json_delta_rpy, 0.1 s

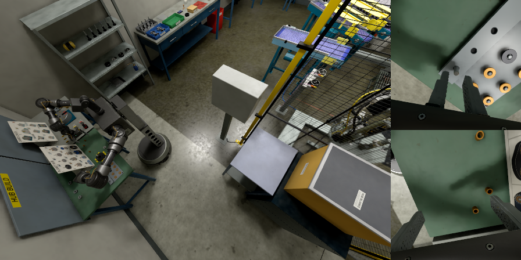R 436 -270 976, 0 0 -100, 100 6 0, 110. L 493 321 933, 0 0 -100, -83 -55 0, 24. Base. Camera -126 1110 2245, -25 -35 -90, -69 72 -9

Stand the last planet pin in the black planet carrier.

{"left": {"position": {"x": -1.1, "y": -0.3, "z": -6.3}}}
